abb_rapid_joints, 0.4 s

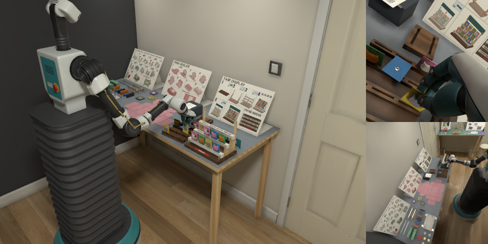R joints 13 20 92 27 -65 2, 528 -325 899, 5 14 -99, 100 0 5, 0, tips 15 41 124, 24 54 125, 6 52 126, -10 41 59, -21 40 53. Torso joints 445. Base. Camera -744 -1406 1798, 67 58 -47, 66 -76 0
MoveAbsJ [13.4,20.1,91.7,26.6,-64.9,2.4], vmax, fine, tool0;
g_MoveTo 0.0;
Set_thumb [15.4,40.7,124.3];
Set_index [23.6,54.2,125.1];
Set_middle [6.4,52.3,125.6];
Set_ring [-10.2,41.3,58.8];
Set_little [-21.2,40.5,53.3];
Set_torso [444.6];
Set_base [0.0,0.0,0.0];

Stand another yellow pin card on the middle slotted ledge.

MoveAbsJ [13.6,20.9,93.6,27.0,-66.6,3.3], vmax, fine, tool0;
g_MoveTo 0.1;
Set_thumb [15.4,50.2,120.8];
Set_index [22.6,49.7,123.6];
Set_middle [5.9,47.3,123.1];
Set_ring [-10.3,42.3,57.2];
Set_little [-21.0,41.0,52.8];
Set_base [0.0,0.2,0.0];
